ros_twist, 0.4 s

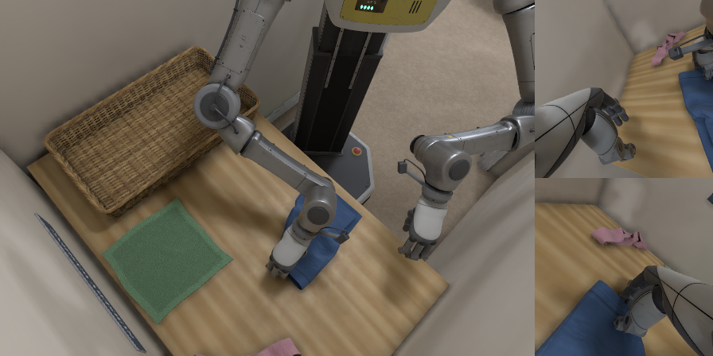R 636 -199 18, -4 3 -100, 74 -67 -5, 22, tips 15 30 135, 25 67 136, 7 69 136, -11 69 131. L 592 84 143, 0 0 -100, -99 17 0, 42, tips 14 -22 134, 24 -80 135, 7 -80 135, -11 -81 131. Base. Camera 926 -310 1089, -46 4 -89, -2 100 6

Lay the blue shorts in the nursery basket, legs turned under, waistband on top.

right_twist: {linear: {x: -0.009, y: 0.010, z: -0.001}, angular: {x: 0.00, y: 0.00, z: 0.00}}
right_gripper: {position: 0.000}
right_thumb: {thumb_x: 0.002, thumb_y: 0.014, thumb_z: -0.001}
right_index: {index_x: 0.001, index_y: -0.020, index_z: -0.001}
right_middle: {middle_x: 0.000, middle_y: -0.017, middle_z: -0.001}
right_ring: {ring_x: 0.000, ring_y: -0.015, ring_z: 0.000}
left_twist: {linear: {x: 0.000, y: 0.000, z: 0.000}, angular: {x: 0.00, y: 0.00, z: 0.00}}
left_gripper: {position: 0.042}
left_thumb: {thumb_x: 0.000, thumb_y: 0.000, thumb_z: 0.000}
left_index: {index_x: 0.000, index_y: 0.000, index_z: 0.000}
left_middle: {middle_x: 0.000, middle_y: 0.000, middle_z: 0.000}
left_ring: {ring_x: 0.000, ring_y: 0.000, ring_z: 0.000}
cmd_vel: {linear: {x: 0.000, y: 0.000}, angular: {z: 0.000}}
